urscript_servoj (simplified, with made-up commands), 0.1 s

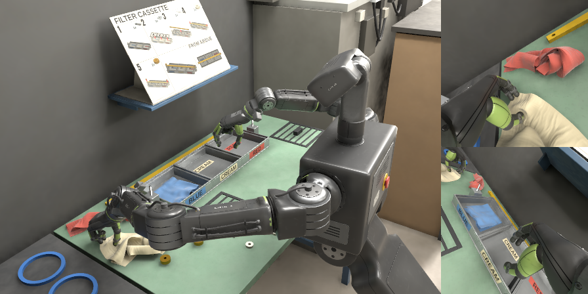R joints 68 62 -61 113 64 -59 27, 522 -223 144, 17 7 -98, 89 41 18, 44, tips 15 17 124, 24 76 125, 6 77 125, -10 41 66, -22 39 60. L joints 88 40 -106 71 62 -47 57, 657 286 15, 2 0 -100, -99 -16 -2, 33, tips 15 -24 124, 24 -72 125, 7 -72 125, -10 -40 66, -22 -40 59. Torso joints 369. Base. Camera -238 994 915, 48 -74 -48, -85 -52 -5
right: servoj([1.1953, 1.0871, -1.0691, 1.9798, 1.1221, -1.0335, 0.4696])
right: rq_move(137)
right: set_thumb([0.015, 0.017, 0.124])
right: set_index([0.024, 0.076, 0.125])
right: set_middle([0.006, 0.077, 0.125])
right: set_ring([-0.010, 0.041, 0.066])
right: set_little([-0.022, 0.039, 0.060])
left: servoj([1.5376, 0.6971, -1.8562, 1.2306, 1.0859, -0.8146, 0.9875])
left: rq_move(167)
left: set_thumb([0.015, -0.024, 0.124])
left: set_index([0.024, -0.072, 0.125])
left: set_middle([0.007, -0.072, 0.125])
left: set_ring([-0.010, -0.040, 0.066])
left: set_little([-0.022, -0.040, 0.059])
set_torso([0.369])
set_base([0.000, 0.000, 0.0000])

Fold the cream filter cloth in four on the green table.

right: servoj([1.1962, 1.0848, -1.0695, 1.9771, 1.1224, -1.0346, 0.4687])
right: set_middle([0.006, 0.076, 0.125])
right: set_little([-0.021, 0.039, 0.059])
left: servoj([1.5251, 0.6942, -1.8625, 1.2277, 1.0777, -0.8076, 0.9937])
left: rq_move(201)
left: set_thumb([0.016, -0.035, 0.122])
left: set_index([0.023, -0.066, 0.124])
left: set_middle([0.006, -0.067, 0.124])
left: set_ring([-0.010, -0.040, 0.063])
left: set_little([-0.021, -0.040, 0.057])
set_base([0.000, 0.000, -0.0001])
